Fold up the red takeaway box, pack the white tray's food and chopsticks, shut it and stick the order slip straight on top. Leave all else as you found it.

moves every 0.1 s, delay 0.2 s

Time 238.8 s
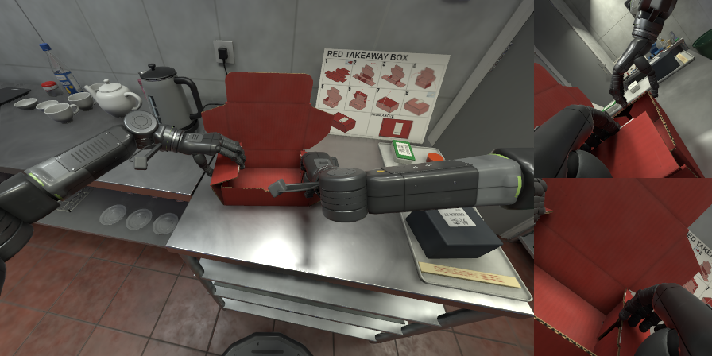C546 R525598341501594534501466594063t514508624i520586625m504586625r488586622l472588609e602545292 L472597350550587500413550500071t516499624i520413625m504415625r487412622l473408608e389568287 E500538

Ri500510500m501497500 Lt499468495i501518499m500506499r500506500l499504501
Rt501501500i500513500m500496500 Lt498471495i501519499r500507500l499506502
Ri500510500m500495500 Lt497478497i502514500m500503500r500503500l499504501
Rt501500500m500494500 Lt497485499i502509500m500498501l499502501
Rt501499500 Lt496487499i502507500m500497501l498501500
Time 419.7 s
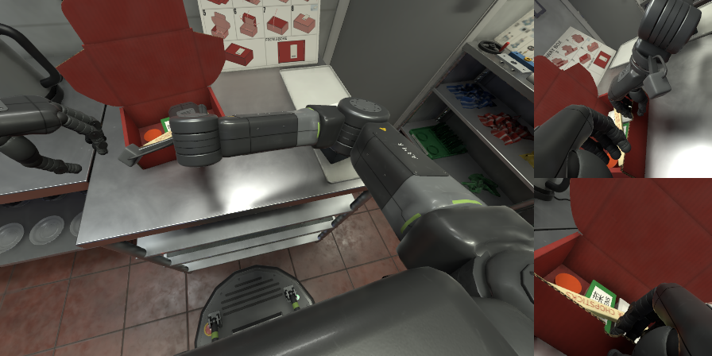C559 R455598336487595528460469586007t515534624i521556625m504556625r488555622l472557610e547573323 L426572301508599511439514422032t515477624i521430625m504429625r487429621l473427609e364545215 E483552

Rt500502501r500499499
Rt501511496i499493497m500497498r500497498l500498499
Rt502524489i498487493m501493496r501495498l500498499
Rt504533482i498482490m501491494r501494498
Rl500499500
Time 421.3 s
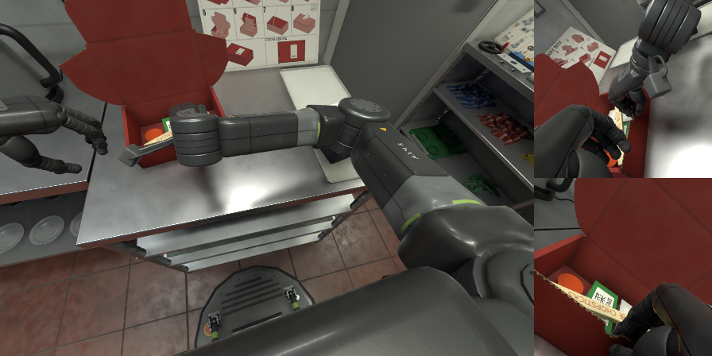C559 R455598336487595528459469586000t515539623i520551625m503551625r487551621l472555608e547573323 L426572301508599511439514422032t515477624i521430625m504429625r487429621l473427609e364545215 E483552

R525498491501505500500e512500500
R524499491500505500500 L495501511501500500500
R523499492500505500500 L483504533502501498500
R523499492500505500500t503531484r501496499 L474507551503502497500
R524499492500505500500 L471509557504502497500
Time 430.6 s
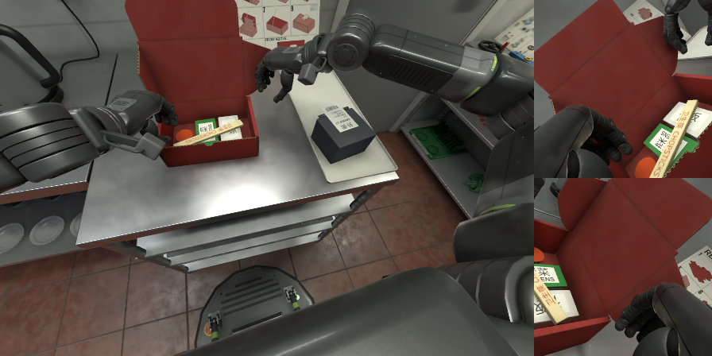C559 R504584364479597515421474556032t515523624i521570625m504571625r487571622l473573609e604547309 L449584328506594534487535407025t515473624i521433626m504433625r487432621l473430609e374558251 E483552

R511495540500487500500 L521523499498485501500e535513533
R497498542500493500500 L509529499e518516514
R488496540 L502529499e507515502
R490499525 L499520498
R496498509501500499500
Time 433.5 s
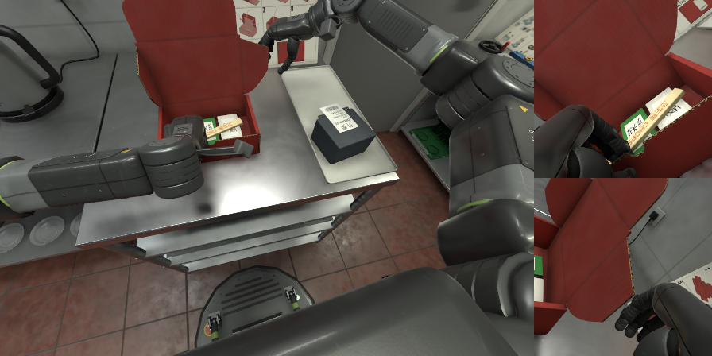C559 R507581388476597508409474533032t515523624i521570625m504571625r487571622l472573609e589550318 L463598329493595530522531407003t515462625i521444626m504444625r487443622l472441609e395566275 E483552

R493495494501499500500 Lt503477490i499516495m500506496r501504499
R493496494500499500500 L499500499t505466481i498521491m501510493r501505498
R493496494 L499502499t505466481m501511494r501505498l500502499
R496497491500499500500 L499504499i497521490m501512494
R502497486 L500506500
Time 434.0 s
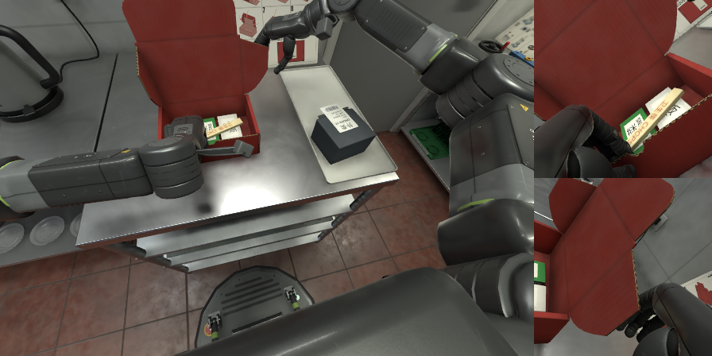C559 R504579385476597509409474531032t515523624i521570625m504571625r487571622l472573609e589549318 L463598329493595530522530407000t515459624i522446626m504445626r488444622l472440609e395566275 E483552

R507499481500499501500 L500507500
R508499478501499502500 L500509500l501501500
R507501478501498503500 L500510499
R505502477501498504500e519503488 L500512499t505467481m500510495l500501500
R502504477501497505500i501500500e518503488 L500513499
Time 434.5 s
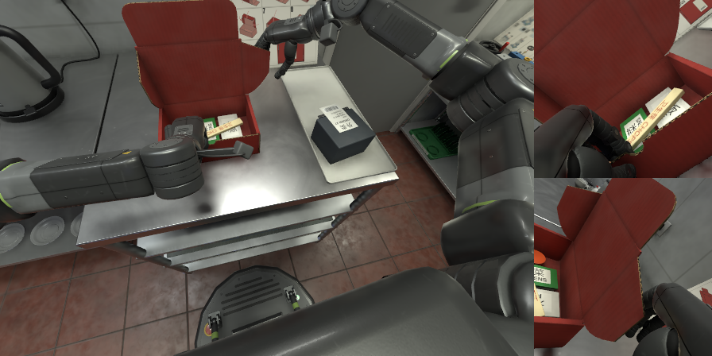C559 R505578378474596509409473530032t515523624i521570625m504571625r487571622l472573609e594550316 L463599330493595531522531408000t515458624i523446626m505446625r488444622l473440609e395567275 E483552

R500505476501497505500 L499514500
R496506477501497506500 L499515500
R491504479501497506500i501499500
R486503482501496506500i501498500
R481500486502495507500
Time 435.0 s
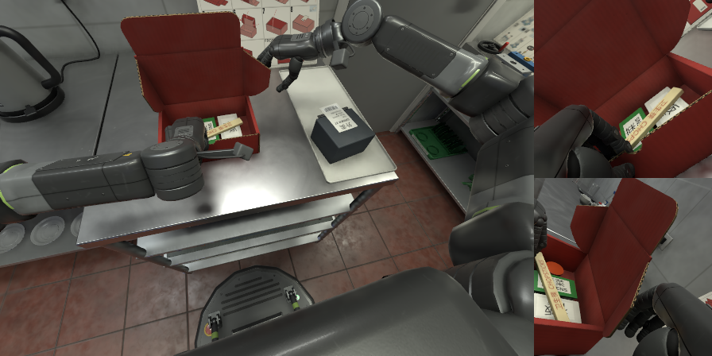C559 R505580368466594510410465526033t515523624i521571625m504571625r487571622l472573609e602552310 L463599330493595531522532408000t515457623i523446626m504445625r488444622l472440609e394567276 E483552

R478498490502499506500
R477497492501508504500
R477496494501516502500
R478496496501519502500i500502501
R479495498501518502500i499501500
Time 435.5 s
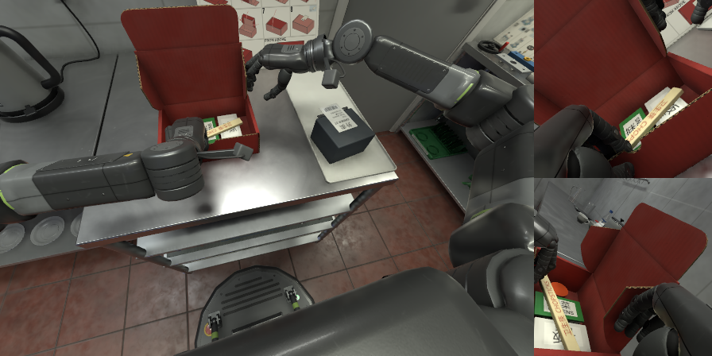C559 R498581362457590511413456523031t515523624i521568625m504571625r487571622l472573609e603555310 L463600330493595531522532408000t515456623i523445626m504445626r488443622l472439609e394567275 E483552

R479496501501518501500
R477495504501520501500
R476496509501523501500m500503501e473510517
R476496512502523501500m500504501
R478497515502522501500
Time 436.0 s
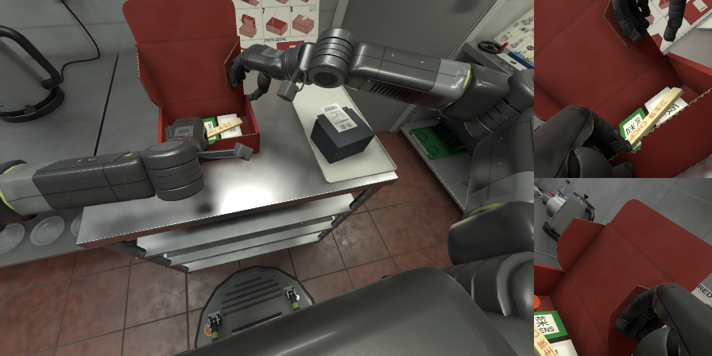C559 R488580361461589525425454548031t515523624i521570625m504568625r487571622l472573609e598552313 L463600330493595531522532408000t515456623i523445626m504444626r488443622l472439609e394567276 E483552

R480499517502521501500
R483501520502519501500m500504501
R485503521502518501500
R489503517501514500500
hold
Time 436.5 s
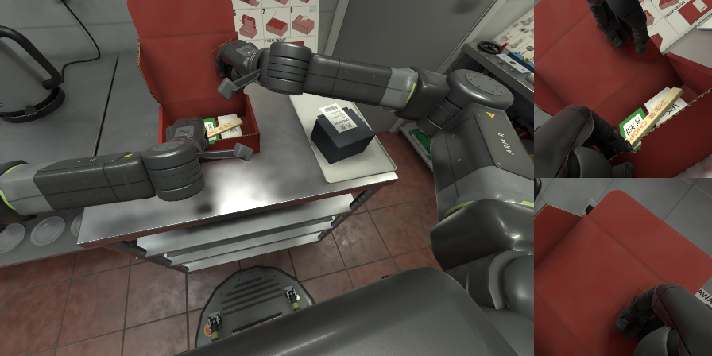C559 R478579368472587540450451572032t515523624i521570625m504569625r487571622l472573609e582557322 L463600330493595531522532408000t515456622i523445626m504444626r488443622l472439609e394567276 E483552

Rm500505500
hold
R499500503500500500500
Rm500505501
R501499501500498500500t500497500i500503500m500508501r500503500l500503500 Lt504476488i497517493m500509496r500504498
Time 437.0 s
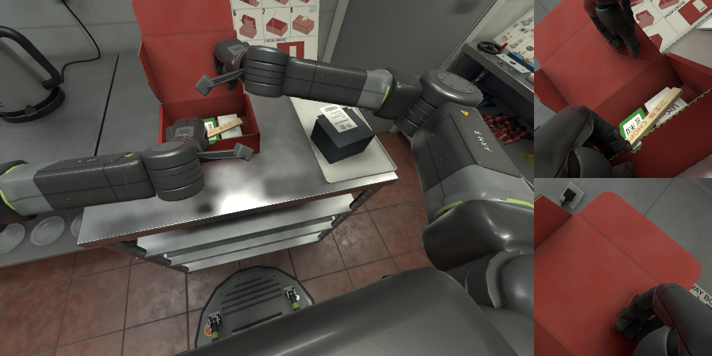C559 R476580372477587544460450577032t515523624i521570625m504570624r487571622l472573609e575559324 L463600330493595531522532408000t515456622i523445626m504444626r488443622l472439609e394567276 E483552

R509497494499486499500t500492500i500509500m501515501r500509500l500509500e525491493 L499512500t501492497i499506498m500503499r500501499l500501500
R519495486498473498500t500486500i500514500m501520501r500513500l500512500e547485484 L499510500t500501500i500499500m500499500r500499500l500499500
R526495484498468498500t500483500i500516500m501525499r500515500l500513499e553481479 L499507500t500502500l500499500
R528496484498468499500t500482500i500517500m500527497r500517500l500513498e547478477 L499502500t500502500i500499499m500499499r500499500l500498500
R526497488499472500500t500482500i500517500m500528496r500515500l500513496 L499497499t500502500i500498500m500498500r500498500l500497500
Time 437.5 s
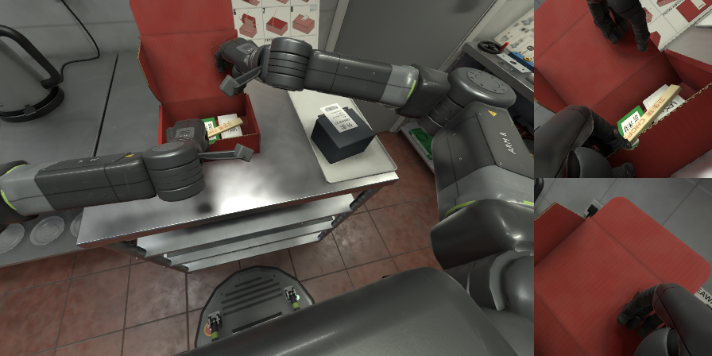C559 R480579368469588537442452566056t515513625i521582625m505585625r487582622l472584610e584556320 L463601329493595530522531407000t515457623i523443627m504443626r487442622l472438610e395567275 E483552

R523497493499477500500t500484498i500513499m499526494r500517500l500512495 L499495499t500506500i500494499m500495499r500495500l500494500
R519499498499481500500m499518496l500510495e515495490 L500496499t500513501i500488499m500490500r500491500l500491500
R517500501499482500500i500505499m499509498e509510494 L500496499t500518501i499486499m500487500r501491499l500489500
R521501503499482498500e505521496 L499487499t500520501i499485500m500485500r501489500l501487500
R528502506499483496500m499499501 L499471499t500519501i499485500m500485500r500485500l500483499
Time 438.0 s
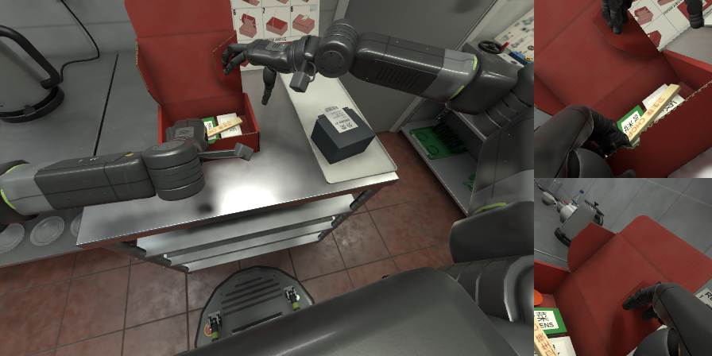C559 R490579363459589521421454540096t515490623i521602625m505621620r487605622l472602604e600548312 L463600329493595530522531407013t515464623i523437626m504437625r487436622l472431610e395567275 E483552

R533491507499489495500m499495502 L501458498507500502500t500519501i499484500m500483500r500480500l500483498e502478506
R534473505500498495500m499491503 L504454496517500505500t501518500i499483500m500482500r500483501l499484496e506479509
R532457502501505495500m500488504 L506454495527500507500t501518500i499483500m500481500r500481500l500487494e508481509
R531452501501508495500m500489503 L506456495533500508500t500517498i500485499m500483500r500485499l500491495e510484510
R519454505500507496500m500492502 L506458498534499507500t500511498i500491499r500489499l500493496e511485510
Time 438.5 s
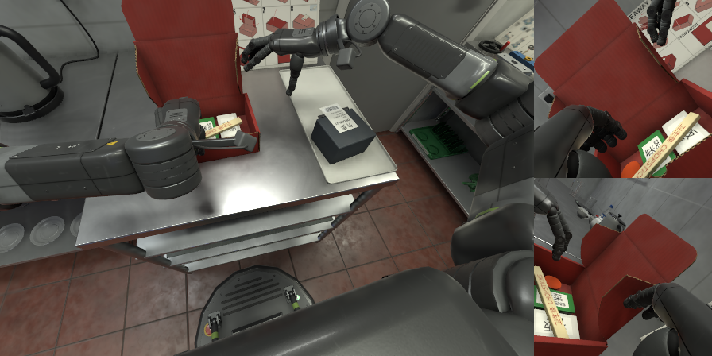C559 R504576365461591511411459523096t515488623i521606624m504618622r487606622l472604602e604552308 L464586329490591539521540411069t515495625i521410626m504411626r488412622l472406607e395560277 E483552

R500460513500504498500 L505461502533499506500i500495499r500493499e511486509
R485464519 L503466513530498503500l499496498e511489508
R478467520 L501474525526497500500e510495507
R482473515 L501479534523497497500e510500507
R490485506 L501479536522497495500e512502507
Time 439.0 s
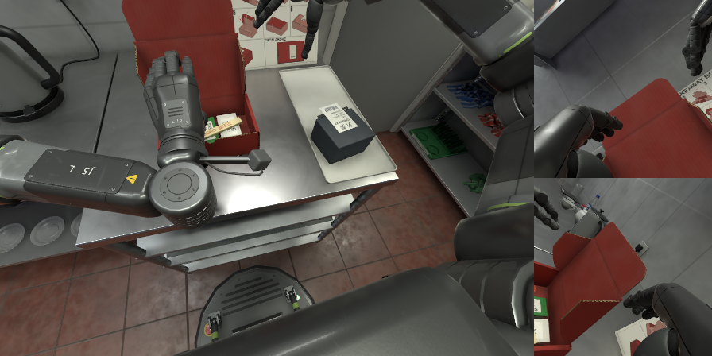C559 R509553372467593515412464531096t515488623i521606624m504607625r487607622l472604602e603542309 L466563333481552583516585450096t515512623i521394624m504394626r488394621l473397603e400552282 E483552

L502480536522497495500
L502480536522497495500e515514507
L501481537522497496500e517519507
L500481537522497495500e520524507
L500485528517498496500e517520505
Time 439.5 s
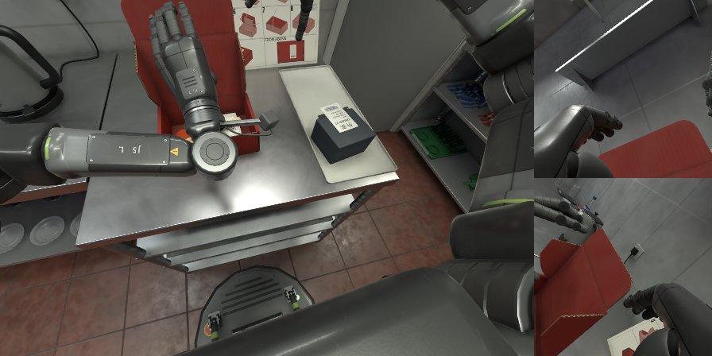C559 R506548374467593515412464531096t515488623i521606624m504606625r487607622l472604602e597539313 L467552353478519596525596486096t515512623i521394624m504394626r488394621l472396602e407554285 E483552

L500493513
hold
L499499498
hold
hold
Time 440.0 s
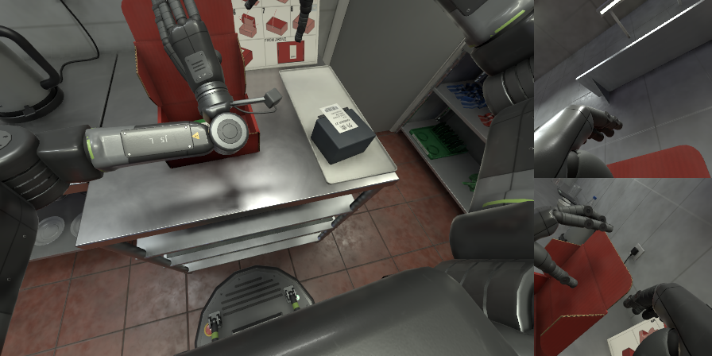C559 R505549374467593515412464531096t515488623i521606624m504606625r487607622l472604602e597539313 L468547362476502597529596505096t515512623i521394624m504394626r488394621l472396602e413562287 E483552

L499499499
hold
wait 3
E503496
E519479
E540455
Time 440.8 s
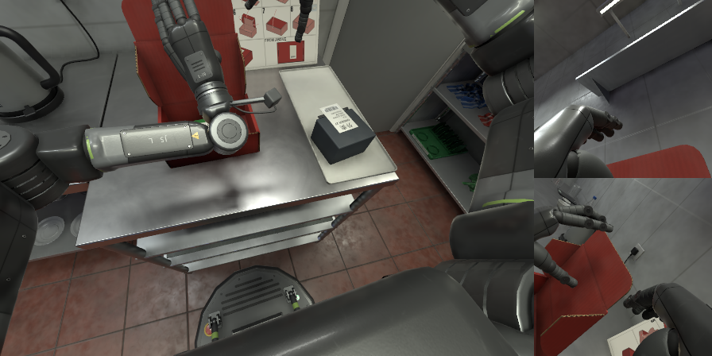C559 R505549374467593515412464531096t515488623i521606624m504606625r487607622l472604602e597539313 L468547362477503597529596505096t515512623i521394624m504394626r488394621l472396602e413562287 E483552

E555438
E552441
hold
hold
hold
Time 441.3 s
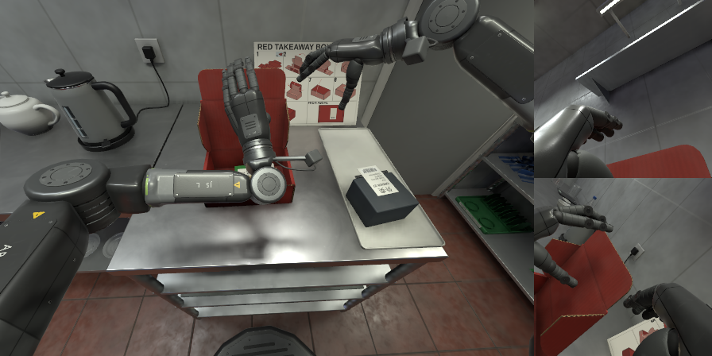C547 R532552367470593521419464547096t515488623i521606624m504606625r487607622l472604602e610543290 L493551363495503600529596499096t515512623i521394624m504394626r488394621l472396602e425565299 E494539

hold
hold
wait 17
R497502515 L498497508498500500500
R494505531499500500500 L498495516496500500500
R492508541498499500500 L497494522495500500500
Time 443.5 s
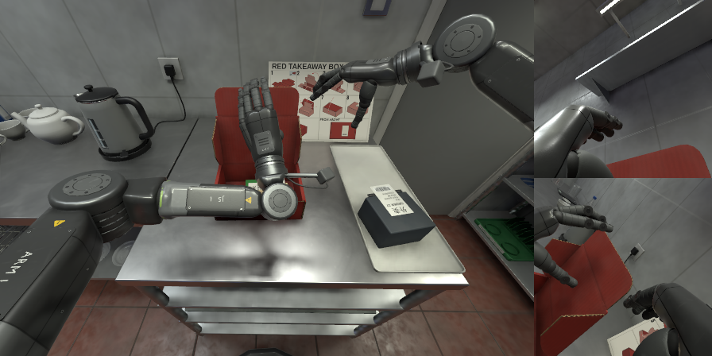C544 R540554365471593523422464551096t515488623i521606624m504606625r487607622l472604602e613544283 L500552362501503600529596497096t515512623i521394624m504394626r488394621l472396602e429567302 E497536

R492508542498499499500 L497495522494501500500
R493507540499499499500 L497494521494501500500e500492501
R492506539499499500500 L497495522493501499500e501492502
R487505534 L498497525492502499500e501493501
R480504529499500500500 L498501528490503500500e501495501
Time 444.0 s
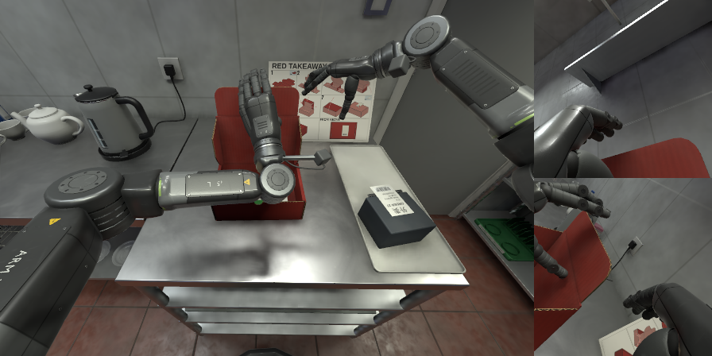C544 R537557383471594519421465551096t515488623i521606624m504606625r487607622l472604602e599545295 L499550372501511599529595489096t515512623i521394624m504394626r488394621l472396602e429565302 E497536

R468499519 L498503529490504500500e501495500
R458497511 L498505529490504499500e503497501
R453494506 L498507528490503499500e504497501
R456496504 L498508526490503500500e505497501
R471501500 L499505516494502500500
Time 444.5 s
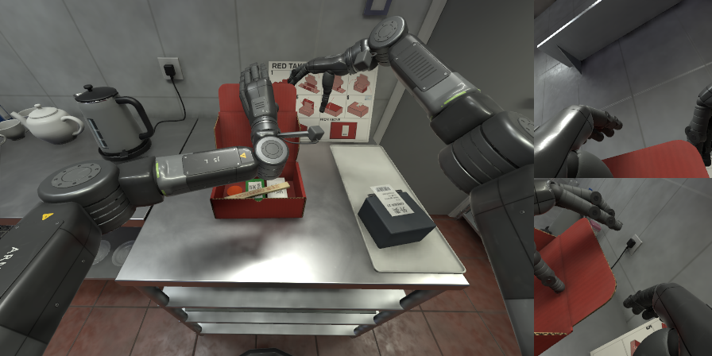C544 R526559396471594517421466551096t515488623i521606624m504606625r487607622l472604602e577542305 L499552386506527596529592472096t515512623i521394624m504394626r488394621l472396602e430562303 E497536

R488507495 L499501506
R500512491
R502511489 L500499499500500500500
R500506490 L500502500
R499503490501499499500i502496502 L499505501499500500500t500500499
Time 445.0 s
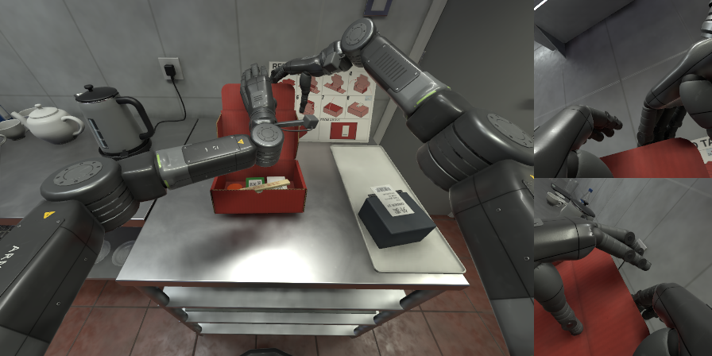C544 R514561396471594518421466551096t515488623i520608623m504606625r487607622l472604602e572543306 L499555393509536593528588463096t515512623i521394624m504394626r488394621l472396602e431561303 E497536

R499502492i503494502 L499507502
R499502492502499499500i503493503 L499508502498500500500t500501499
R499502493502499499500 L499509502t500501500
R499502492502499499500i503494502 L499509502499501500500t500500501
R499503492502499499500 L499510502499501500500t500498501
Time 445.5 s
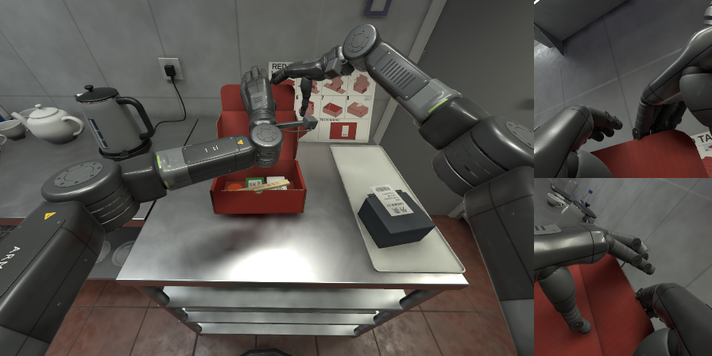C544 R514561394470594519422465551096t515488623i520608623m504606625r487607622l472604602e578545305 L499556394509538592528588461096t516510623i521394624m504394626r488394621l472396602e431562303 E497536

R500503491503498499500i502494502 L499510501
R501500487502492498500i502496502e506500498 L499507496
R502496483502485498500e501499500 L499504491502499500500t499500499
R503495481502482498500 L499503487504499500500t499501499
R503497479503483499500 L499503486505499500500t499503499l498504503e498504499
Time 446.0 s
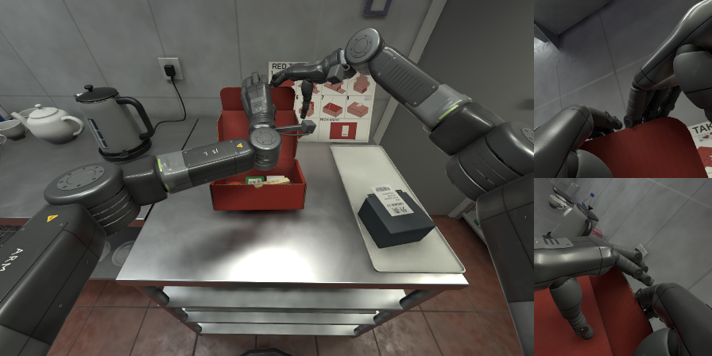C544 R514561390470593522420463547096t515488623i521606624m504606625r487607622l472604602e583546304 L499560394510540591527587458096t516508624i521394624m504394626r488394621l473393600e431563303 E497536

R503497472503485499500 L498503483506498499500t498503500e497505499
R503498464504487499500 L499503477508497499500l497505503e498507499
R503502460503491499500i503497501 L500506474509497499500l497505503e499512498
R502506460503495500500 L500508476510498499500t500500499l497505503e500513498
R500510464504497500500 L499510480509498499500l498505503e500513498
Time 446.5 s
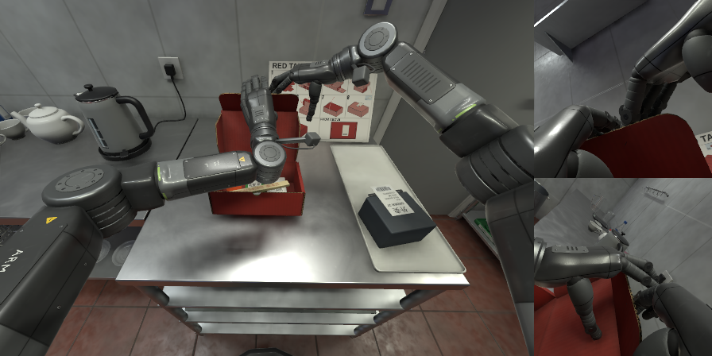C544 R515560380467593518411463526096t515488623i519606624m504606625r487607622l472604602e588547302 L499559386507533594528590466096t515511623i521394624m504394626r488394621l473393600e429565303 E497536

R499513469506497499500i506493502 L498511484508498499500e501511498
R500513476509498499500i506493502 L499509487507498499500t499500500l500504502
R500514479511498499500 L499509487507498500500t499499500l501499500
R500515483511498500500i504493502 L500508489506498500500t500498501l502496498
R500513486509499500500i502491503 L500507491506499500500
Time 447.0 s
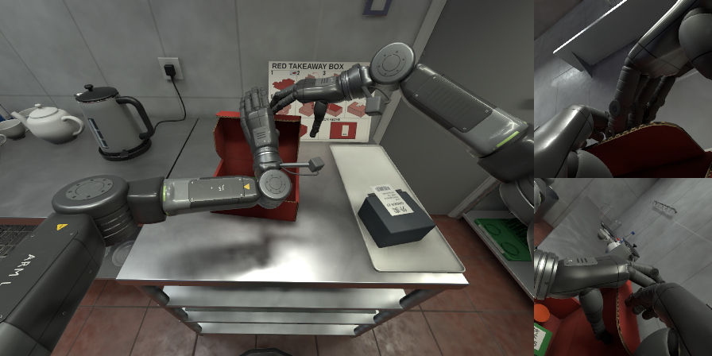C544 R516564364466590526410461518096t515488623i521607623m504606625r487607622l472604602e602551294 L499562375503518598529594481096t515510622i521394624m504394626r488394621l470400604e429570302 E497536

R500509491505499499500i501489503 L499504495504499500500
Ri500489503 Lt501500500
hold
Ri499490502
hold
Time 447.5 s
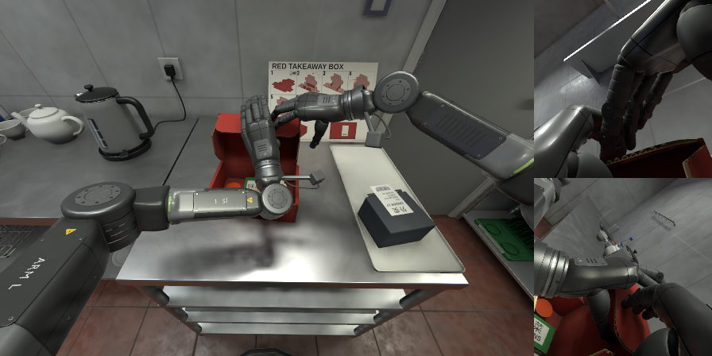C544 R516568359466586537410459512096t515488623i523602625m504606625r487607622l472604602e608555289 L499565371501512599529595488096t515508623i521394624m504394626r488394621l472396602e430572302 E497536

Ri499490502
Ri499490502
Ri499491502
hold
Ri499494501
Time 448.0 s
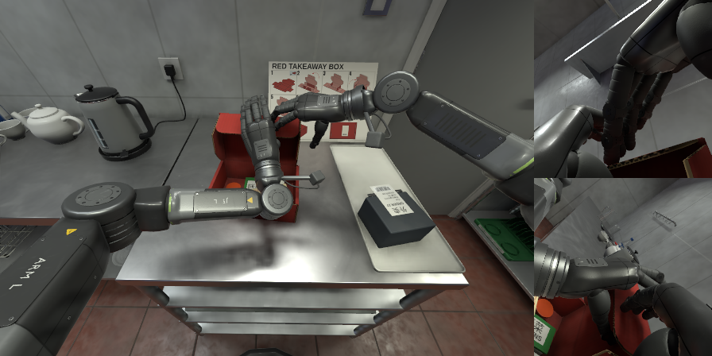C544 R516568359466586537410459512096t515488623i522597626m504606625r487607622l472604602e608555289 L499565371501512599529595488096t516508623i521394624m504394626r488394621l472396602e430573302 E497536

Ri499496500
Lt501500500
Ri499496501 Lt500502500
Ri499494502
Lt500503500
Ri500497500 Lt500503500
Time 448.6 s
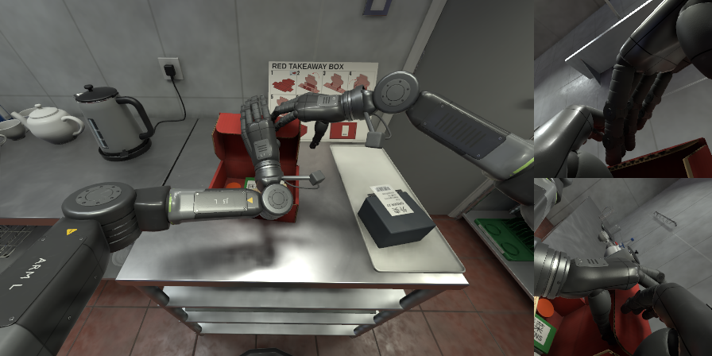C544 R516568359466586537409459512096t515488623i521597626m504606625r487607622l472604602e608555289 L499565371501512599529595489096t516508623i521394624m504394626r488394621l472396602e430573301 E497536

Ri500499500
Ri500500499
Ri500500499
hold
hold
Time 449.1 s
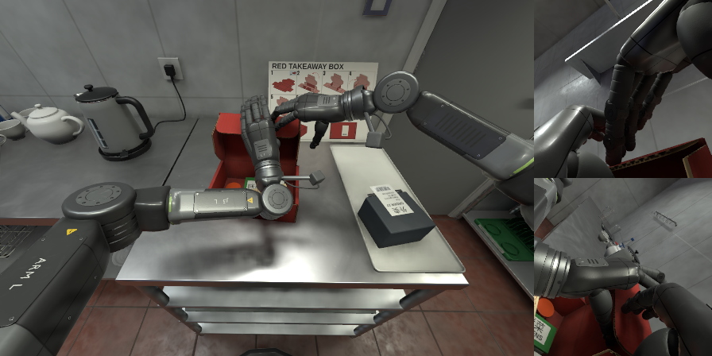C544 R516568359466587537409459512096t515488623i520598626m504606625r487607622l472604602e608555289 L499565371501512599529595489096t516512623i521394624m504394626r488394621l472396602e430573301 E497536

Ri500497501
Ri500496501
Ri500495502
Ri500494502
hold
Ri500494501
Ri500495501
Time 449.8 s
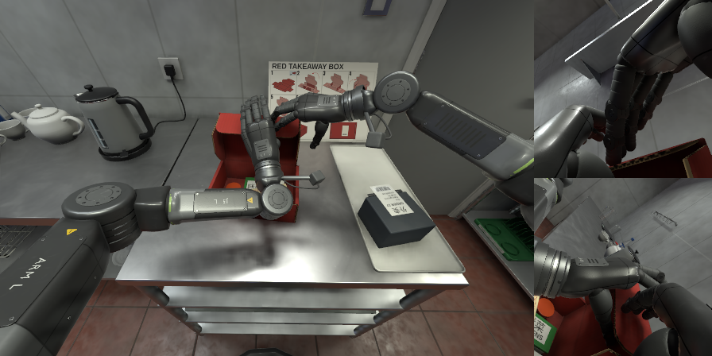C544 R516568359466587537409459512096t515488623i521598626m504606625r487607622l472604602e608555289 L499565371501512599529595489096t516512623i521394624m504394626r488394621l472396602e430573301 E497536

Ri500496501
hold
Ri500497500
hold
Ri500498500
Ri500496501
Ri500495501
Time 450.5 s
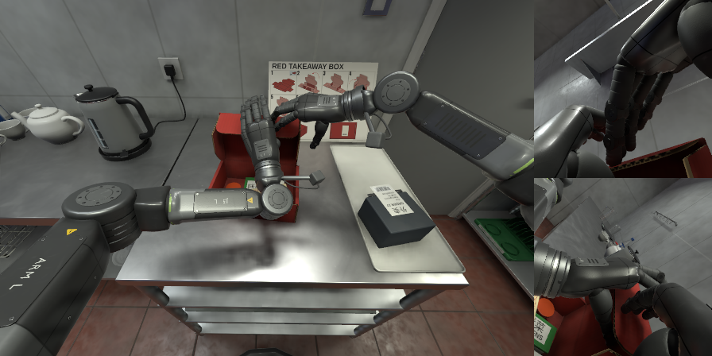C544 R516568359466587537409459512096t515488623i521597626m504606625r487607622l472604602e608555289 L499565371501512599529595489096t516512623i521394624m504394626r488394621l472396602e430573301 E497536

hold
Ri500496501 L497500495501501500500t499496501i500508501m500503499r500505500l500503502
Ri500495501 L492503482501505502500t499495501i500509501m500504499r500506500
Ri500496501 L486504470502509503500t500495501i500507501m500505500r500506500l500503502e468498494
Ri500496501 L483503464503510505500t500494500m500506500r500505500l500504502e462495492
L483497465504508506500t500495501i500503500m500502500l500504502e465491491
Ri500497500 L486486470505504510500t500499500i500501500m500501500l500501500e472486493
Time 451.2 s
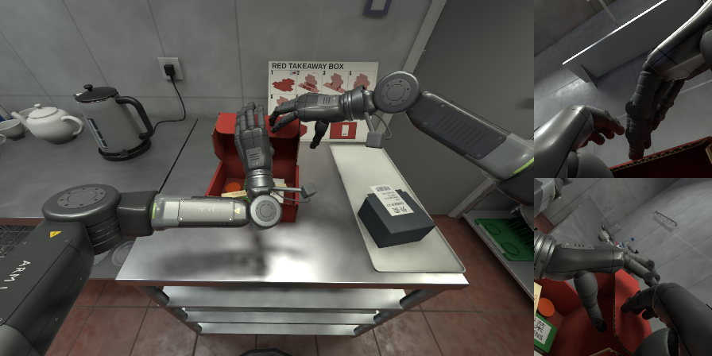C544 R516568359466587537409459512096t515488623i521597626m504606625r487607622l472604602e608555289 L496566363509510599526596488091t515507624i521403625m504399625r488400621l472399604e424572300 E497536

Ri500498500 L490476475506501512500t500499500i500499500m500502500l500499500e478480495
L494474483506500512500i500499500l500499500e484479498
Ri500495501 L497473490506500509500e488481498
L498475494505500508500e491482498
L498475497504500507500e493481498
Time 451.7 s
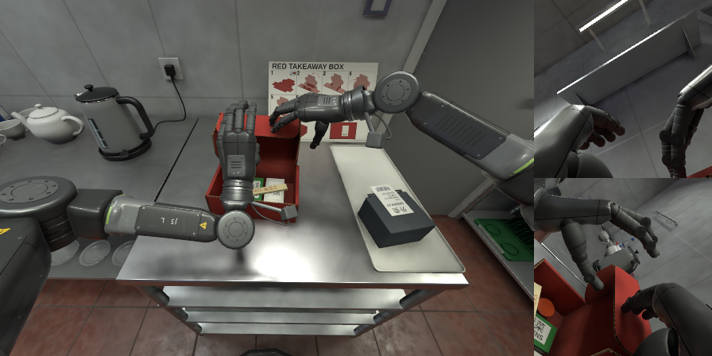C544 R516568359466587537409459512096t515488623i521597626m504606625r487607622l472604602e608555289 L491559352513504599510599495085t515503624i521403625m504403625r488403621l473403606e411565297 E497536

Ri499495501 L499479505502500505500
L501483511
L500490509
hold
Ri500496501
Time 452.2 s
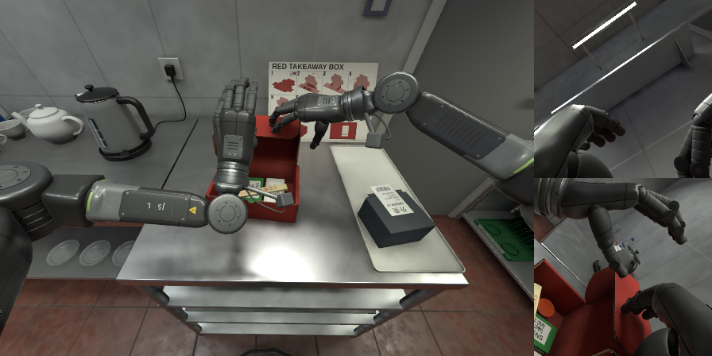C544 R516568359466587537409459512096t515488623i520596626m504606625r487607622l472604602e608555289 L491548354512500599500600500084t515503624i521404625m504403625r488403621l473404607e408557297 E497536

hold
hold
Ri500498500
hold
hold
L500499499
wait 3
Ri500497501
Ri500496501 L500500506
L502503518
